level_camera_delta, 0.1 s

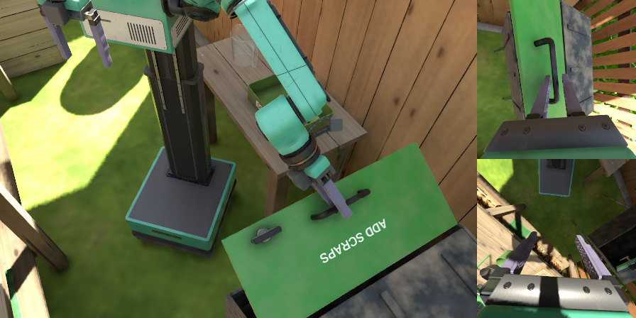R -307 494 629, 0 100 0, 96 0 -27, 80. L 198 656 369, 57 76 -32, 39 -59 -70, 22. Camera 1756, 0 80 60, 100 0 0

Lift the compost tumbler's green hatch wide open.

R497500502500500500500 L496495501499500499513
